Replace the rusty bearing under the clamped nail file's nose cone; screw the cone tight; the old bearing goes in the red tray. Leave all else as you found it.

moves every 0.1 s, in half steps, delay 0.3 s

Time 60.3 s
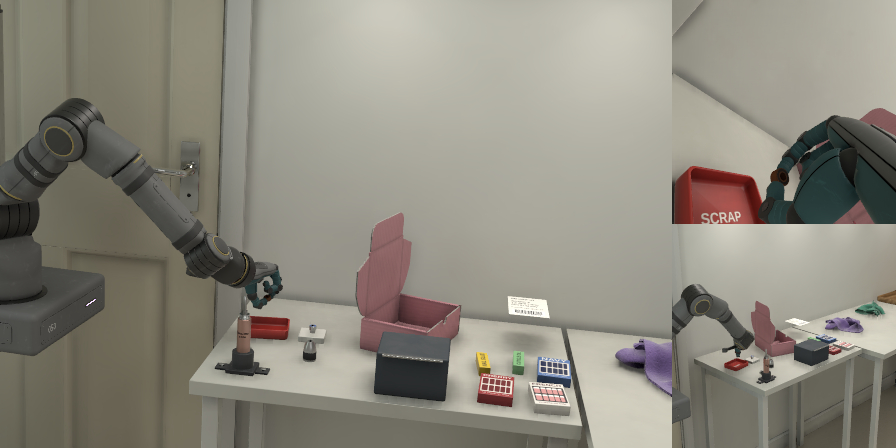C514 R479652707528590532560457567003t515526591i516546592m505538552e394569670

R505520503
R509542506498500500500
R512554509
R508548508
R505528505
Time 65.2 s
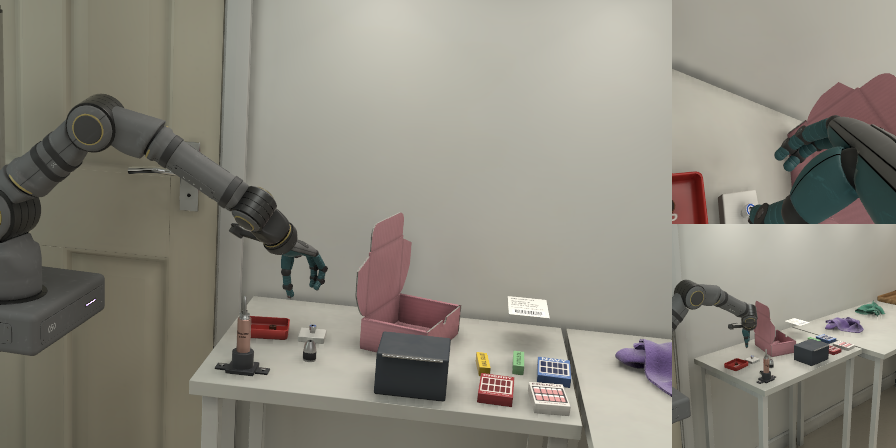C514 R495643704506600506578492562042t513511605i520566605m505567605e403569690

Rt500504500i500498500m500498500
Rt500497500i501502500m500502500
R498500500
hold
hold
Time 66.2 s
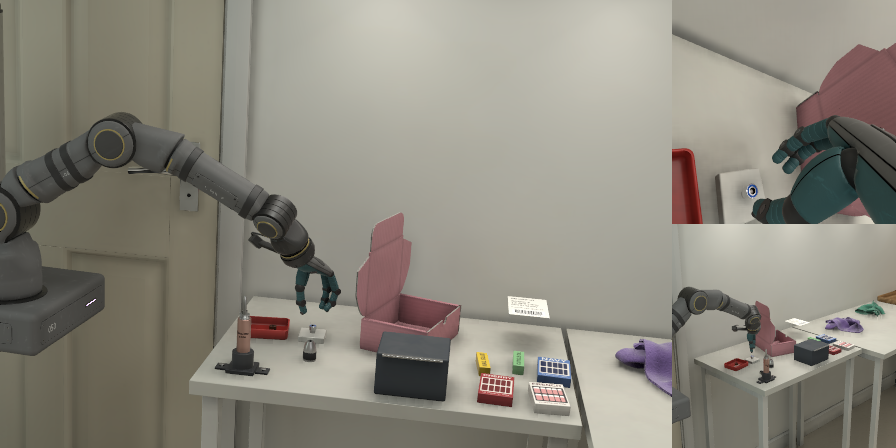C514 R499652702500600500581500559031t513517604i520561605m505562605e408575691

Rt500503500i500496500m500496500
Rt500504500i500496500m500496500
Rt500504500i500496500m500496500
Rt500504500i500496500m500496500
Rt500504500i500495500m500496500
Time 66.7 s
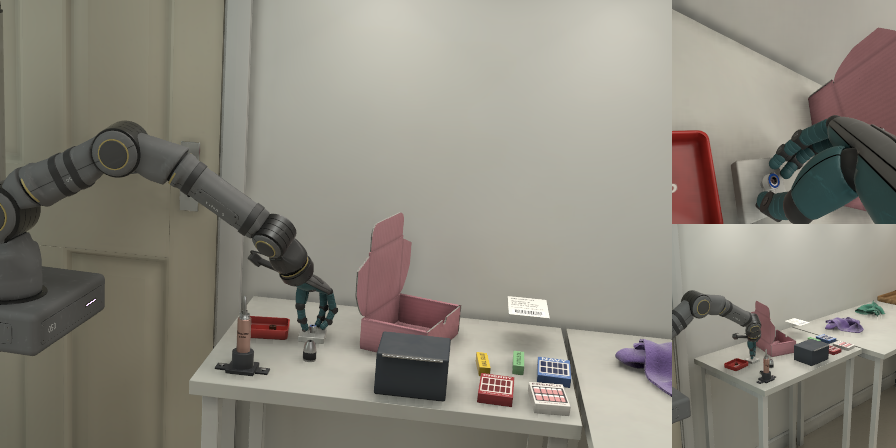C514 R499659702500600500581500559020t513523604i520555605m505556605e410578690

Rt500504500i500495500m500496500
Rt500504500m500496500
Rt500501500i499499500m500501500
Rt500505498i499498499m500500499
Rt501509497i499496498m500498499
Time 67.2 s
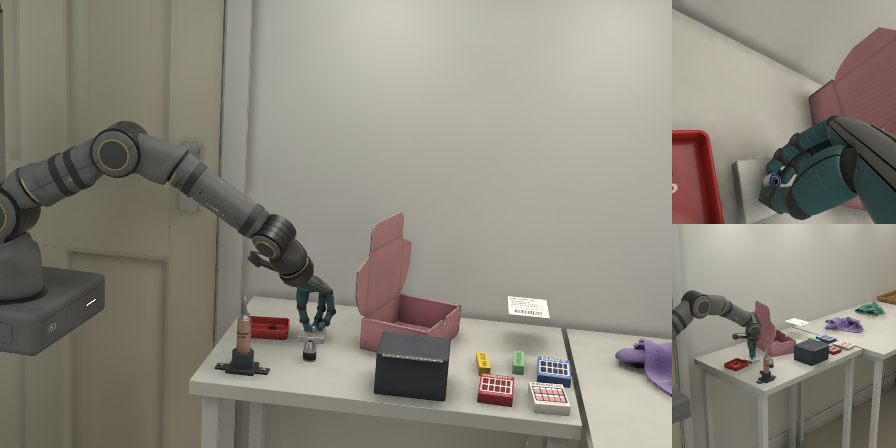C514 R499659702500600500581500559009t513528605i521549606m505550605e410578690

Rm500497499
Ri499495498m500496499
hold
Rt501508498
hold
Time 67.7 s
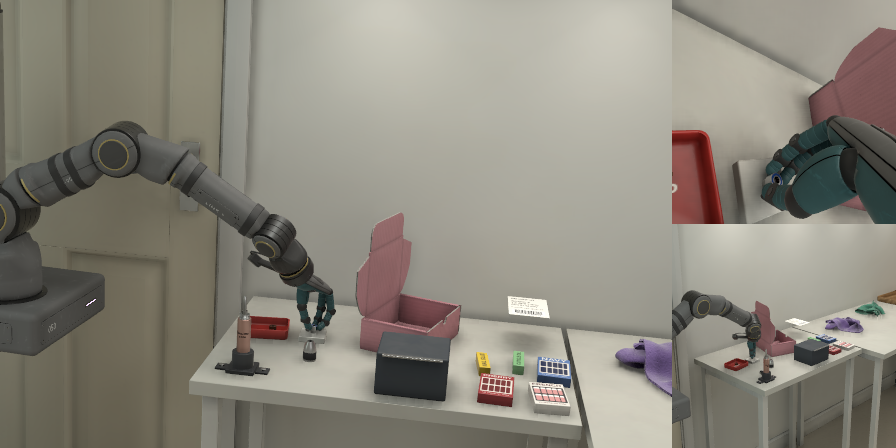C514 R499659702500600500581500559007t513530604i520548605m505550605e410578690

R498484498
R499456496
R491422486503500497500
R478392468509498488500
R461376446517498477500
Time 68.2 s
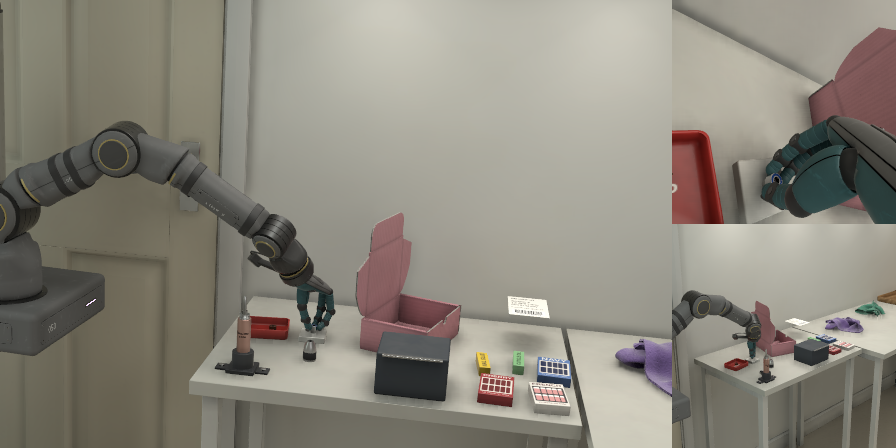C514 R499658702500600500581500559006t513530604i520548605m505549605e409577690

R447374426526496467500e412426443
R436384410532496460500t501509497i499495498m500496498
R429398398535494455500
R423422386523494470500
R421452379498494502500i499495499
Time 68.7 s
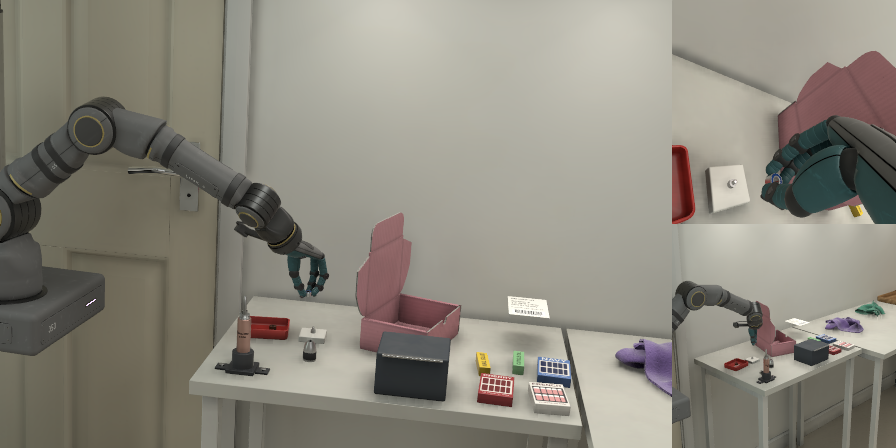C514 R493636693514599510579483559006t513530604i520548605m505549605e394563682

R424486384477494530500
R430514392465494545500
R443526409466496541500
R456528431474498535500
R473520455483498523500
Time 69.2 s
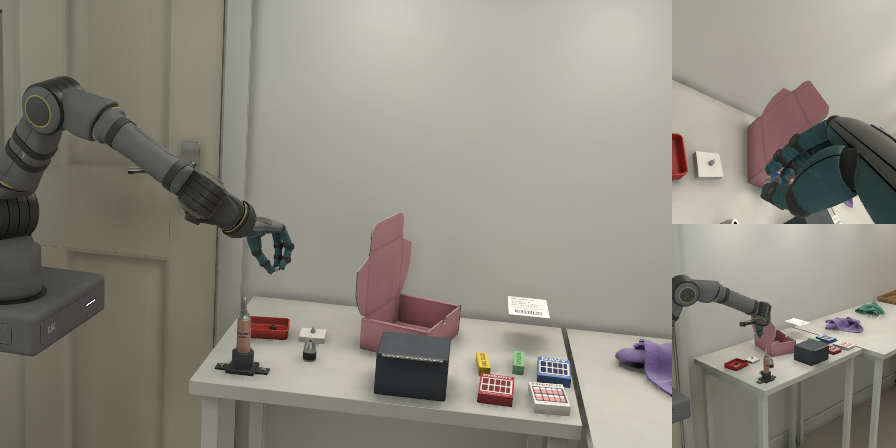C514 R477623671519597515575475561006t513530604i520548605m505549604e384558676

Rt501507498m500497499
Rt500505498i499496498m500498499
hold
hold
Rt501506498i499497499
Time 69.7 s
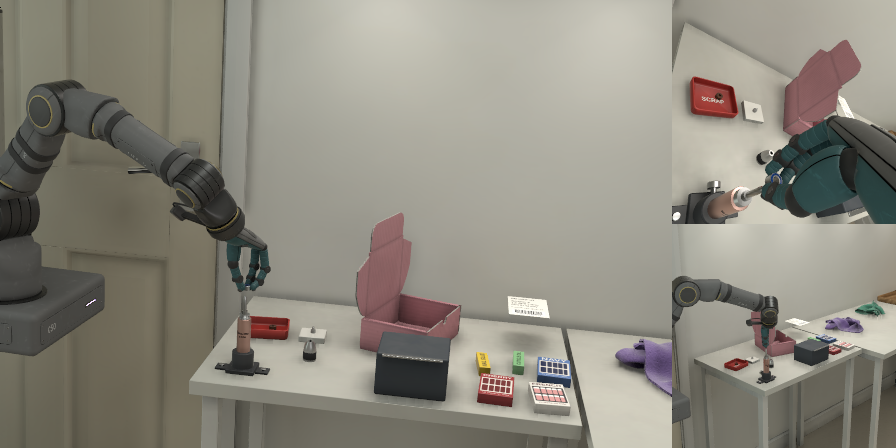C514 R469628658500600500576500565006t513530604i520548605m505549604e386559676

hold
hold
R500506500
R500514502
R500518502
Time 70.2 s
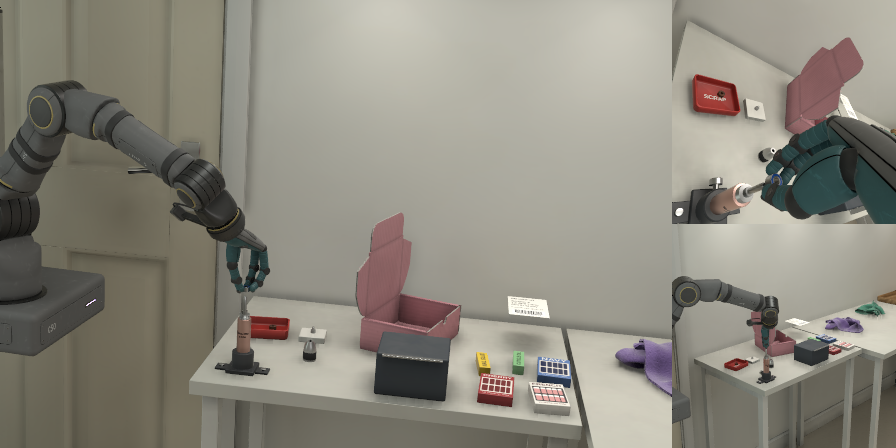C514 R469628658500600500576500565007t513529604i520548605m505549604e386559676

R500516500
R500510498
R502506498
R502502500
R502502502
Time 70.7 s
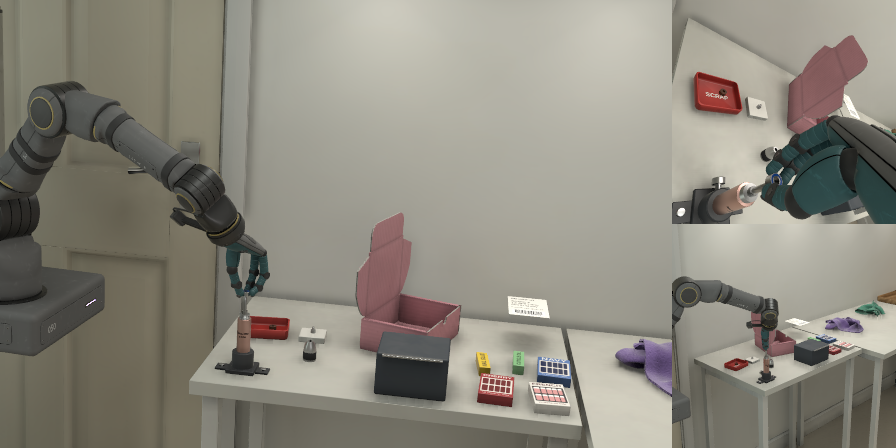C514 R469631659500600500576500565007t513529604i520548605m505549604e387560675

R499502504t501507498
R498502502t501508498i499496499m500497499
R496500499t501510497i499495499
R497500497
R499500496t501509497
R501502496m500496498
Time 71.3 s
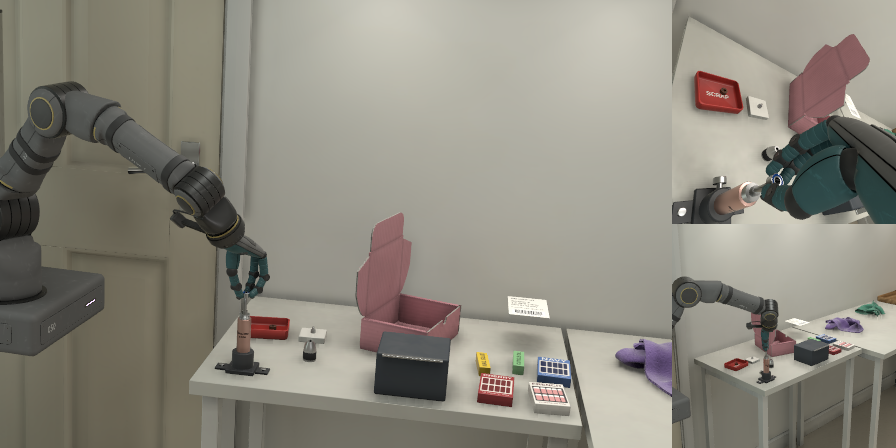C514 R469631659500600500576500565007t513529604i520548605m505549604e387560676

R503502497
R504500499
R502500500
hold
hold
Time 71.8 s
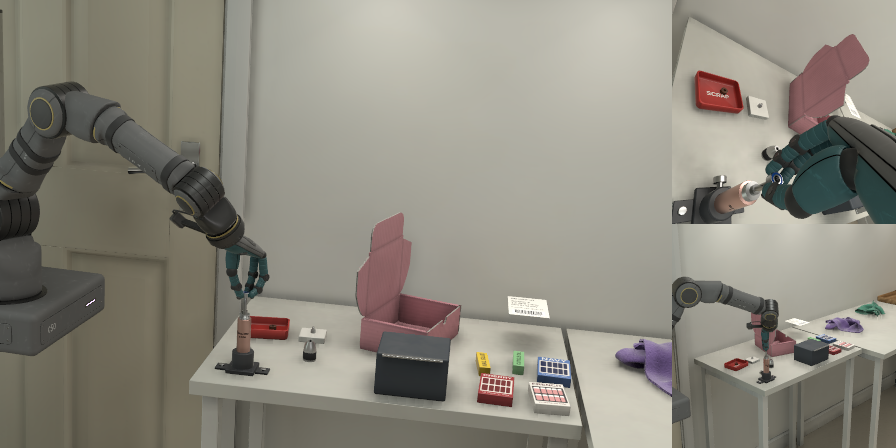C514 R469631658500600500576500565006t513530604i520549606m506549604e387560675

hold
R500500500t500504499i500497499m500498500
R500498500t500501500i500501500m500499500
Rt500499500m500501500
R500498500t500499500i500502500m500502500
R500498500t500498500i500502500m500503500
Rt500497500i500503500m500503500
Rt500494500i500508500m500506500
Rm500504500
hold
Ri500501500m500501501
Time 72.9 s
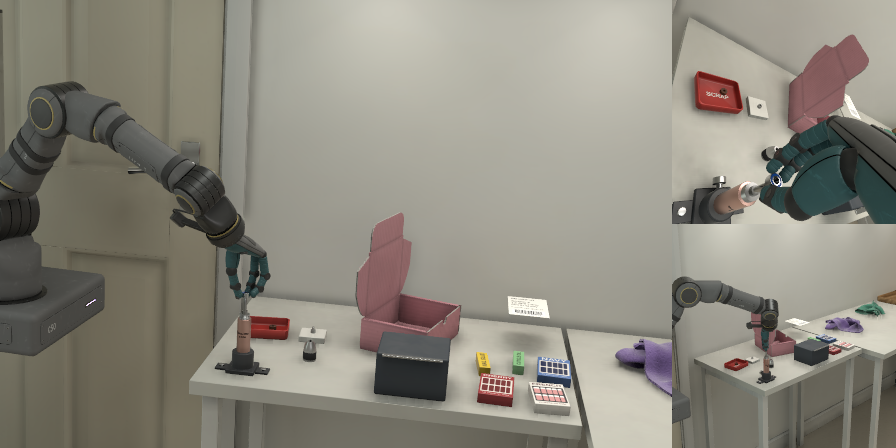C514 R469631659500600500576500565014t513526604i520552606m506553604e387560676

Rt513497500
Rt519497499
Rt519498499
Rt517499498
Rt515500497
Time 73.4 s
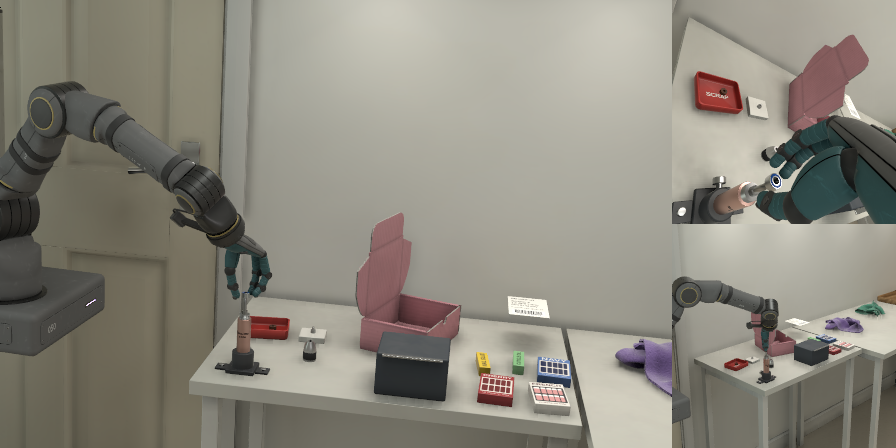C514 R469631659500600500576500565024t519521604i520558606m506557605e387560676

Rt515501496
Rt514501495
Rt514502494
Rt513502494
Rt513503493
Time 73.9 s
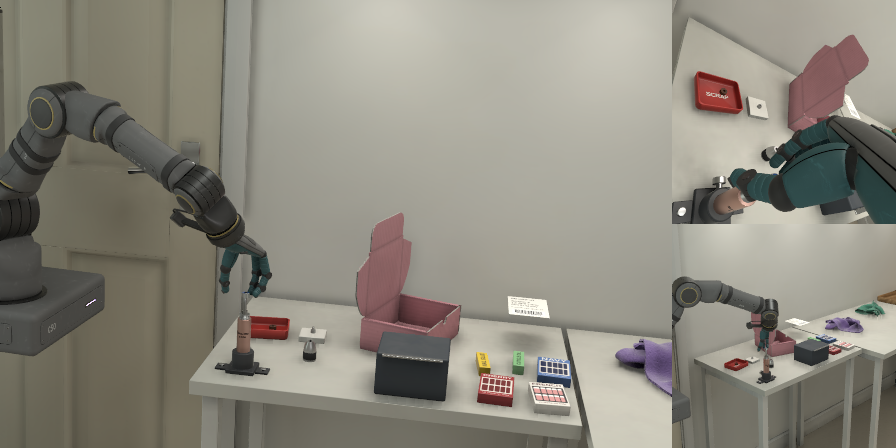C514 R469631659500600500576500565025t546520600i520558606m506557605e387560676

Rt512503492
Rt511503491
Rt511504491
Rt510504490
R500500500501500496500t510504490
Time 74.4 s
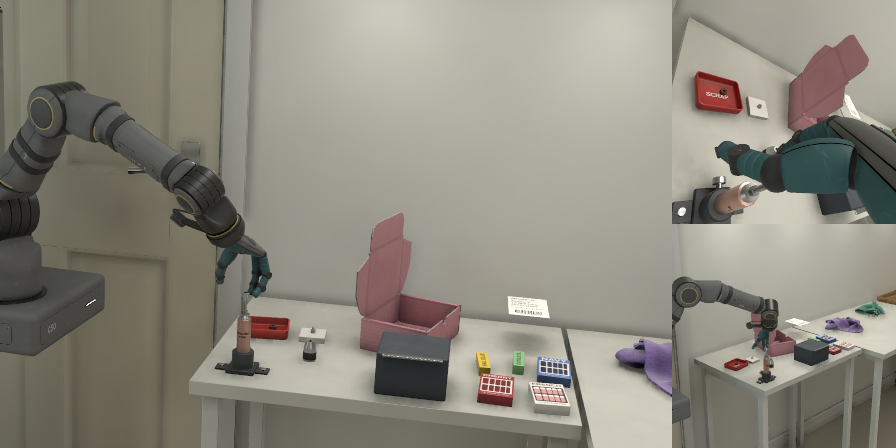C514 R469631659500600500576500565021t566523590i520558606m506557605e387560676

R505512505512500484500t509505489
R508524510526500469500t506504492
R511534513536502459500t503502495
R513538513539502454500
R513538515540500452500
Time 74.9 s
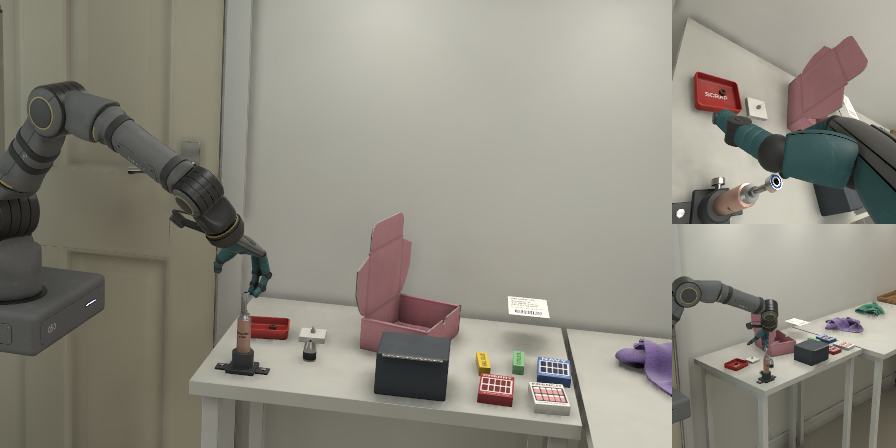C514 R470631659504600503576494565015t582530574i520557606m506557605e386560674

R513538515539500454500
R511538513537500455500
R512538511533500462500
R508536508522500474500
R505530505
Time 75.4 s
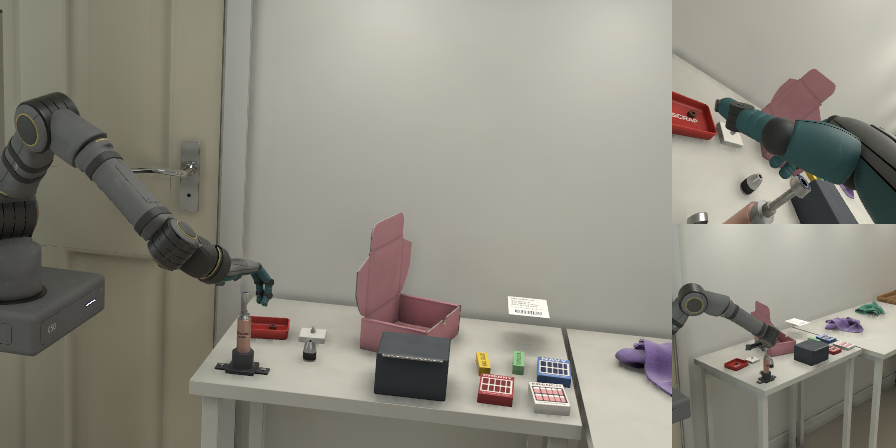C514 R474639663536588530567453557014t584531571i520557606m506557605e384568661

R502526502
R500526500
R500528500
R500530500
R500528500
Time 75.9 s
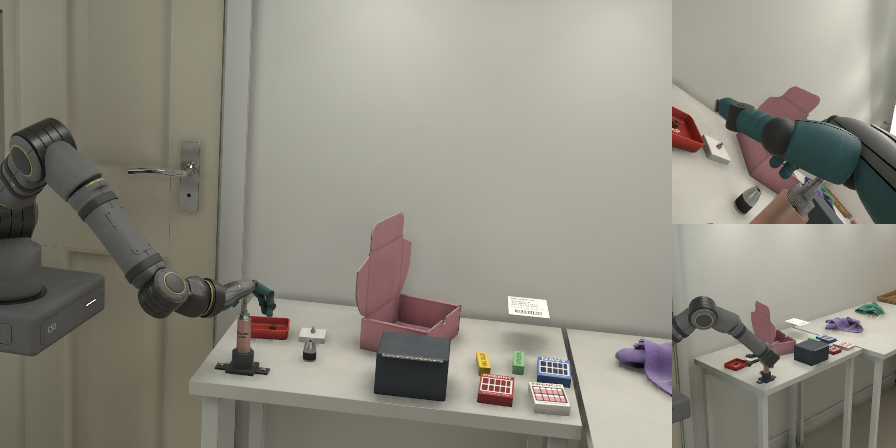C514 R475645665548578541559437550014t584531571i520557606m506557605e385575655

hold
hold
hold
R500494500
R500468498
